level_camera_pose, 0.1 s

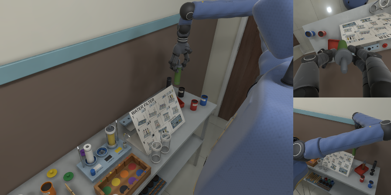R 220 566 1122, 0 100 0, -86 0 -50, 29, tips 0 -26 176, 15 25 177, -15 26 178. Base. Camera 1822, 1 58 81, 100 -2 0
R555642531500600500414500450029t500500500i500500500m500500500 B500500500

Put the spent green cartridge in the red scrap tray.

R555641530500600500414501450015t500511497i500492498m500490497 B495483485
